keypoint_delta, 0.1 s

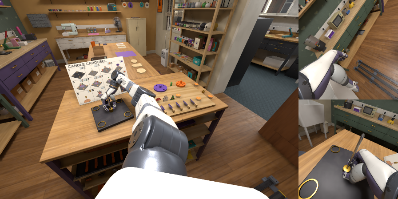R -258 527 589, 17 92 -35, -87 -2 -49, 11, tips 16 28 124, 16 64 125, 6 43 71, -10 40 63, -21 40 57. L -549 329 -314, 0 100 0, 99 0 -16, 96, tips 15 12 123, 21 -106 124, 4 -106 125, -13 -107 122, -28 -104 102. Base. Head -81 37. Camera 576, 0 61 80, 100 0 0

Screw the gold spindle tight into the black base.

R508500503476500484492500502t501521494i502480493m500500498r500500498l500499499 L500500500 B500500500 E501500
